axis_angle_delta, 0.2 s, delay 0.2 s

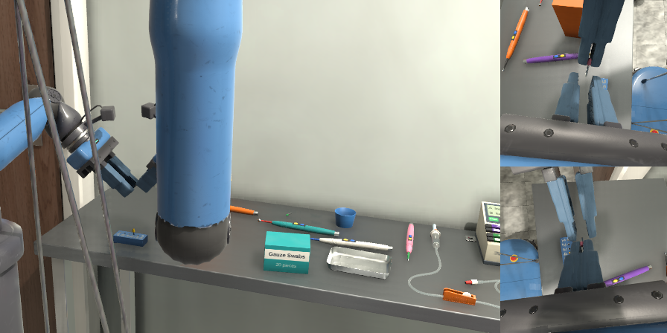R 429 13 129, 19 65 -74, 97 0 25, 3. L 433 54 114, 18 -68 -71, -97 0 -25, 16. Camera -554 -448 533, 92 23 -32, 26 -96 5

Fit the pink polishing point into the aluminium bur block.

right position: -0.4 -0.5 -0.4; rotation: -0.94 0.33 -0.06 8.3; gripper: 0.0
left position: -0.1 3.5 -0.1; rotation: 0.49 -0.63 0.60 5.8
